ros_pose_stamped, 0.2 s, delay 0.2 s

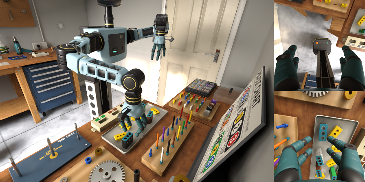R 515 -460 76, 0 0 -100, -100 2 0, 39, tips 19 -28 131, 19 28 131, -19 28 131, -19 -28 131. L 408 68 262, 0 0 -100, 0 -100 0, 112, tips 19 66 131, 19 -66 131, -19 -66 131, -19 66 131. Base. Camera 738 -850 482, -42 78 -46, 88 48 2
right_pose: {position: {x: 0.5151, y: -0.4603, z: 0.0763}, orientation: {x: -0.702, y: 0.713, z: 0.001, w: 0.001}}
right_gripper: {position: 0.0391}
right_thumb: {thumb_x: 0.0186, thumb_y: -0.0276, thumb_z: 0.1311}
right_index: {index_x: 0.0186, index_y: 0.0278, index_z: 0.1312}
right_middle: {middle_x: -0.0186, middle_y: 0.0278, middle_z: 0.1312}
right_ring: {ring_x: -0.0186, ring_y: -0.0278, ring_z: 0.1312}
left_pose: {position: {x: 0.4075, y: 0.0684, z: 0.2617}, orientation: {x: -1.000, y: 0.000, z: 0.001, w: 0.001}}
left_gripper: {position: 0.1117}
left_thumb: {thumb_x: 0.0185, thumb_y: 0.0661, thumb_z: 0.1310}
left_index: {index_x: 0.0186, index_y: -0.0661, index_z: 0.1310}
left_middle: {middle_x: -0.0186, middle_y: -0.0661, middle_z: 0.1310}
left_ring: {ring_x: -0.0186, ring_y: 0.0661, ring_z: 0.1310}
base: {forward: 0.0000, left: 0.0000, turn_left: 0.000}

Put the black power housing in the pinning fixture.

right_pose: {position: {x: 0.5034, y: -0.4860, z: 0.0761}, orientation: {x: -0.679, y: 0.734, z: 0.002, w: 0.001}}
right_gripper: {position: 0.0394}
right_thumb: {thumb_x: 0.0186, thumb_y: -0.0277, thumb_z: 0.1312}
right_index: {index_x: 0.0186, index_y: 0.0282, index_z: 0.1314}
right_middle: {middle_x: -0.0186, middle_y: 0.0282, middle_z: 0.1314}
right_ring: {ring_x: -0.0186, ring_y: -0.0282, ring_z: 0.1314}
left_pose: {position: {x: 0.4073, y: 0.0679, z: 0.2618}, orientation: {x: -1.000, y: 0.000, z: 0.001, w: 0.001}}
